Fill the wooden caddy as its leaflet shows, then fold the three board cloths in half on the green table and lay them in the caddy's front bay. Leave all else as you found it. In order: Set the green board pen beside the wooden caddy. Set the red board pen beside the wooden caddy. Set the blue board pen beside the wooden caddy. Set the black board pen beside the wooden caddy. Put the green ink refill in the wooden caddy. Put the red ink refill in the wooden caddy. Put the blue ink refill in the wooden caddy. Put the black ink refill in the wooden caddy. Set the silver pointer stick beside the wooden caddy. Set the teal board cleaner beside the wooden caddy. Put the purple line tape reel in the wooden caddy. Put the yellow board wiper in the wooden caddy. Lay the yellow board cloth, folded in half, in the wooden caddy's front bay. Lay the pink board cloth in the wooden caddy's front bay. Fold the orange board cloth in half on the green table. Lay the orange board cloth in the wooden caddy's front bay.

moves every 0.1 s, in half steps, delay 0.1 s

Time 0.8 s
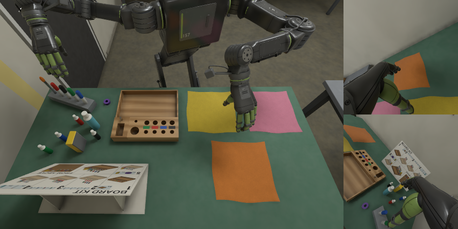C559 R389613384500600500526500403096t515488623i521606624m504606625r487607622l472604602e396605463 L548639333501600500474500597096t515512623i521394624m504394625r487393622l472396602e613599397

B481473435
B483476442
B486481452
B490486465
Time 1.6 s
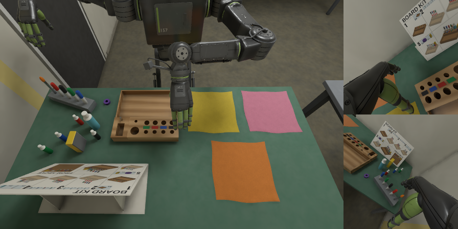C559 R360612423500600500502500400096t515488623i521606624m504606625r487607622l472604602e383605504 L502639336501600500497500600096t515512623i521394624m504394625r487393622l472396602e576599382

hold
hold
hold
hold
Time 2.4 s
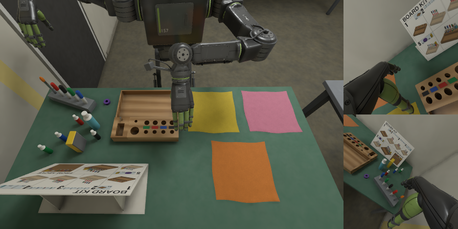C559 R360612423500600500502500400096t515488623i521606624m504606625r487607622l472604602e383605503 L501640336501600500497500600096t515512623i521394624m504394625r487393622l472396602e575599382

Ri502500500r501452490l503467506
Ri502500500m502500500r502438461l507440489
Rr502457449l507443460
Rr501483462l502471455
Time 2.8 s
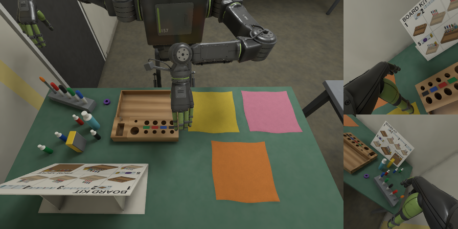C559 R359612423500600500502500400096t515488623i523605624m506606625r489546597l477554601e383605503 L501639336501600500497500600096t515512623i521394624m504394625r487393622l472396602e575599382

Rr501498481l500496471
Rl500502489
Rt500504501i500494501m500495500r500500495l501500496
R505502494500502500500t500512501i500485501m500488500 L509498501500500503500
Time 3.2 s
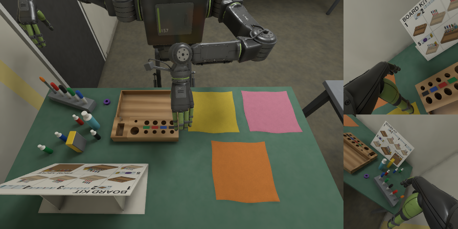C559 R359612423500600500502500400096t515488623i523605624m506606625r490540568l478539561e383605503 L501640336501600500498500600096t515512623i521394624m504394625r487393622l472396602e575599382

R508506486500504500500i501486501m500488500 L522498501
R514512471500508500500t500513500i501489500m500488500 L543500502500502507500
R520518455500514500500t500512500i500489500m500488500 L562500503501504513500
R524524443500518500500t500513500i500489500m500488500 L578498502501504516500
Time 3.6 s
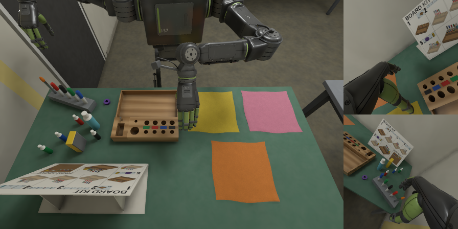C559 R361615418500600500497500400072t515503624i524588626m506591625r490540566l479539560e383604503 L507640336497600500499500600096t515512623i521394624m504394625r487393622l472396602e581600383

R527528436500520500500t500511500i500495500m500488500 L588498502500504517500
R527532433499522502500t500509500i500497500m500497500l500500499 L590498501501504518500
R527532433499522502500t500501500i500497500m500497500 L591500504501504518500
R524530436500522500500t500506499i500495499m500495499e475490460 L591500504500504517500
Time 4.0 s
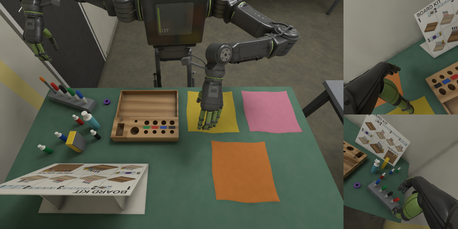C559 R367622404500600500482500402049t515516624i524580626m506580625r490540566l478539560e380601498 L526639337483599501502499600096t515512623i521394624m504394625r487393622l472396602e601603393

R524532440500524500500t501519496i499488498m500488497r500501498l501501498 L590500501500504517500
R520538445500520500500t500505500i500497500m500498500r500501500l501500500 L590498501501504518500
R518546451499514502500t500494501i500503501m500503501r500500501 L592498503501504518500
R514558463499508502500 L592500503501504518500
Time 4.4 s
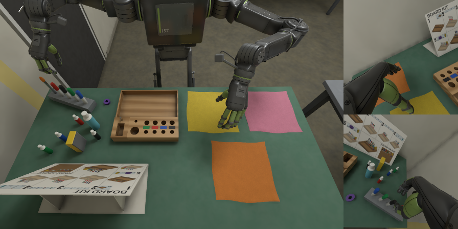C559 R371630391500600500467501406032t516526623i523572625m506573624r490540565l479539559e375598489 L545639338470595502505500600096t515512623i521394624m504394625r487393622l472396602e617607408

R510566473l500500501 L591500504501504518500
R506564482 L582498503501504516500
R503558490 L570500502501502513500
R501542496e498506496 L550500502500502510500
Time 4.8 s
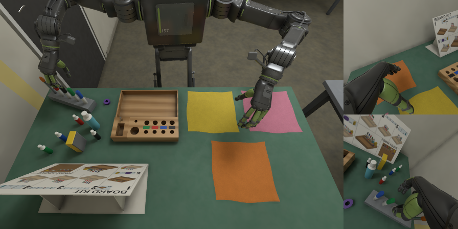C559 R373644385500600500465500406045t515516624i524577626m506577625r490540566l479539560e373597484 L563639338458591504508500600096t515512623i521394624m504394625r487393622l472396602e627608423

R500526497 L532500504500502507500
R501510498 L514498501
R500502500
hold
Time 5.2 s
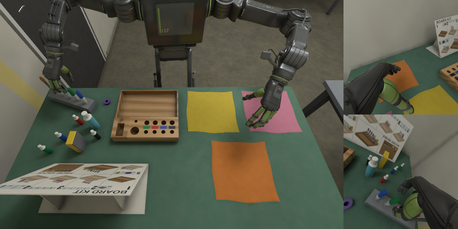C559 R373650384500600500465500406045t515516624i524577626m506577625r490540566l479539560e372598483 L569639339454589504509500600096t515512623i521394624m504394625r487393622l472396602e629608428

hold
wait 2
R502496501
hold
R502496501
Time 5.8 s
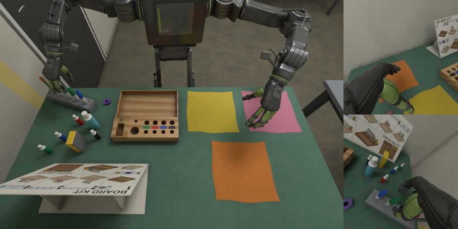C559 R373650385500600500465500406045t515516624i524577626m506577625r490540566l479539560e372598483 L569639339454589504509500600096t515512623i521394624m504394625r487393622l472396602e629608428

hold
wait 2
R500502500t500506500i500494500m500495500
R500506500
R500514500i500495500m500495500
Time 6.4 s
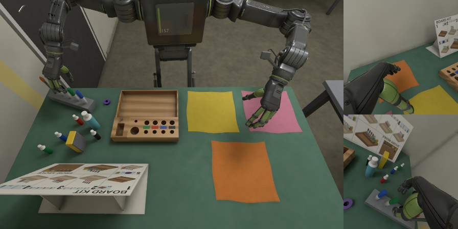C559 R373650385500600500465500406040t515519624i524574626m506574625r490540566l479539560e372598483 L568639339454589504509500600096t515512623i521394624m504394625r487393622l472396602e629608428

R499522502t500504499i500497499
R499528502t501513497i499493498m500494498r500501498l500500498
R499530502t500502500i500498500m500498500r500500499l500500499
R499528502t500507499i500496500m500496499r500500498l500500498
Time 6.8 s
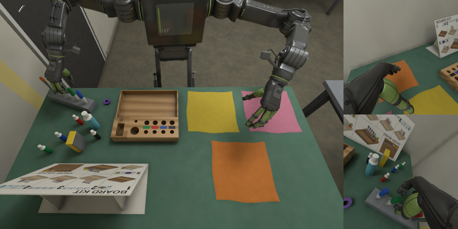C559 R373655385500600500465500406024t516529623i523567624m506568624r490540565l479539559e372597483 L568639339454589504509500600096t515512623i521394624m504394625r487393622l472396602e629608428

R499522502t499494502i501504501m500502501r500500501l500500501
R500516500
R500510500
Ri500501500
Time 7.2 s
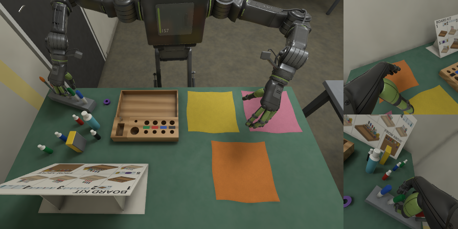C559 R372660385500600500465500406030t515525624i524570625m506569625r490540566l478539559e372597482 L568639339454589504509500600096t515512623i521394624m504394625r487393622l472396602e629608428

Rl501500500
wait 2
Rt500506500i500495500m500495500
hold
Rt500506500i500495500m500495500
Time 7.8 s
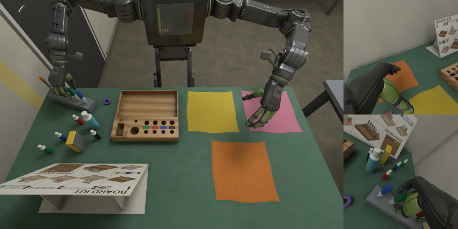C559 R372660384500600500465500406026t515526625i524568625m506567625r490540566l479539560e372597482 L568639339454589504509500600096t515512623i521394624m504394625r487393622l472396602e629608428

Rt500505500i500495500m500495500
Rt500505500i500495500m500495500
Rt500505500i500495500m500495500
Rt500505500i500495500m500495500
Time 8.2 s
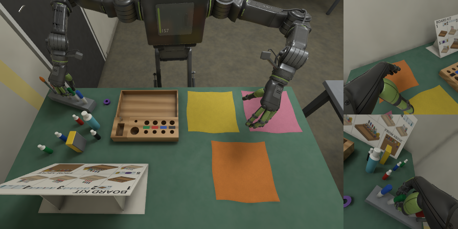C559 R372660384500600500465500406014t515532625i524562625m506561625r490540566l479539560e372597482 L568639339454589504509500600096t515512623i521394624m504394625r487393622l472396602e629608428

Rt500500499m500501500
Rt500508497i499497498m500497498
Rt501515495i499495498m500494497r500500497l500500497
Ri499496498
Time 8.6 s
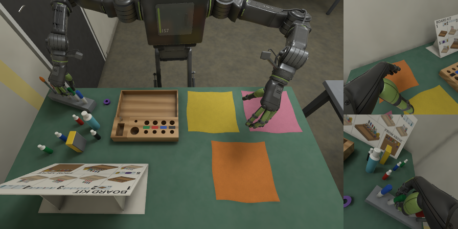C559 R372660385500600500465500406011t515534624i524560625m506560625r490540565l479539559e372597482 L568639339454589504509500600096t515512623i521394624m504394625r487393622l472396602e629608428

Ri499495498r500500497l501500497
Rt501512496r500500497l501501498
Rl501501498
Ri499494498r500500497l500500498
Rm500493497r500500497l500500498
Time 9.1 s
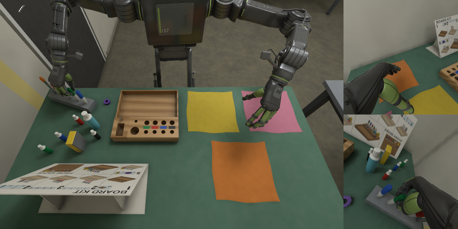C559 R372660385500600500465500406011t515535624i524560625m506561625r490540561l479540555e372597482 L568639339454589504509500600096t515512623i521394624m504394625r487393622l472396602e629608428

Rt502513496l500500498
R500494500i498493498r500501497l500501498
R502488501t501514496l500501498
R502476501m499492497
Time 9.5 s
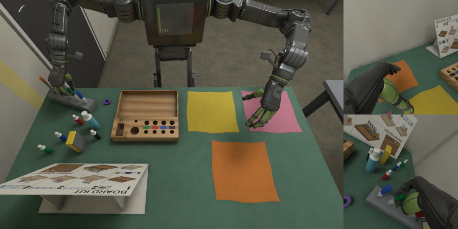C559 R372660384500600500465500406010t516535624i524560625m507560625r490541558l478540552e372597482 L568639339454589504509500600096t515512623i521394624m504394625r487393622l472396602e629608428

R502462501r500501499l500501499
R500448500e502504504
R500438500t501514495m500493497r500502499e502508501
R502434501
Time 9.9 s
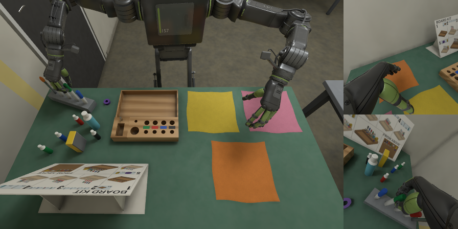C559 R372651384500600500465500406010t515535624i524560625m506560625r490542556l478542551e372597483 L568639339454589504509500600096t515512623i521394624m504394625r487393622l472396602e629608428

R502434501 L502498501
R501434498
R501434498t501515495m500492497r499500500
R504434498t501516495i499492498
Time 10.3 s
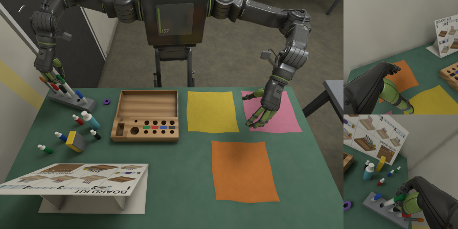C559 R372636384500600500465500406010t515535624i524560625m506560625r490543556l478542551e372598483 L569639339454589504509500600096t515512623i521394624m504394625r487393622l472396602e629608428

R512436494i499492497m500492496
R528446486
R545460476t501516494m499491496
R562474466
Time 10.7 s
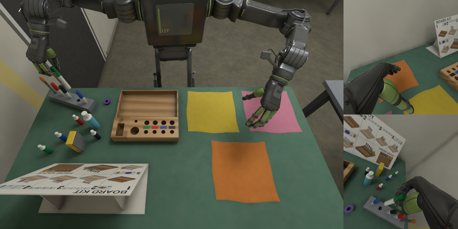C559 R378623381500600500465500406010t515535624i524559625m506560625r490543556l478542551e370597475 L569639339454589504509500600096t515512623i521394624m504394625r487393622l472396602e629608428

R575488458
R581498453
R583500454
R583500454
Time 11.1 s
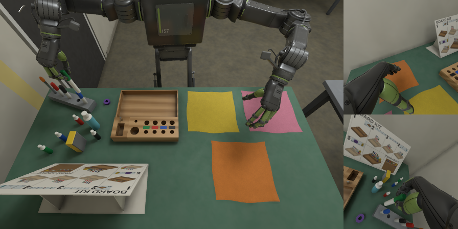C559 R395622372500600500465500406009t515535624i524560625m505560625r490543556l478542551e367598457 L569639339455589504509500600096t515512623i521394624m504394625r487393622l472396602e629608428

R583498454
R585498455e513508393
R583500457e519502395 Le502494501
R582500456e530500398
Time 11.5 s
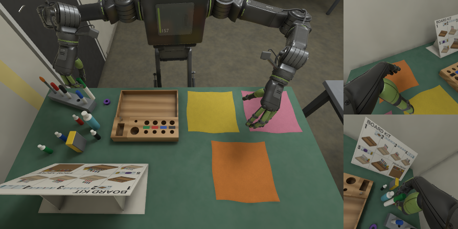C559 R411622363500600500465500406009t515535624i525560625m505559625r490543556l478542551e369600440 L569639339454589504509500600096t515512623i521394624m504394625r487393622l472396602e629608428

R582498456
R582498456
R582500456
R582498456
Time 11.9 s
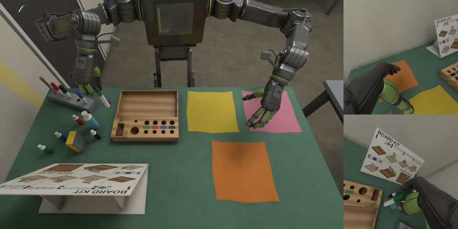C559 R430622352500600500465500406009t515535624i525560625m505559625r490543556l478542551e377601417 L569640339454589504509500600096t515512623i521394624m504394625r487393622l472396602e629608428

R582498456i497491497m501493497
R581502457
R575508461e559484439 Le500500500
R569518466e550476455
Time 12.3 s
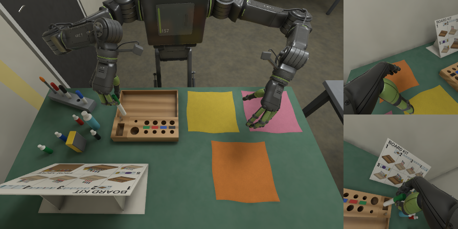C559 R450624341500600501465501406009t515535624i524560625m506559625r490543556l478542551e393600396 L569640339454589504509500600096t515512623i521394624m504394625r487393622l472396602e629608428

R560530472
R551544480
R541554488
R530558492
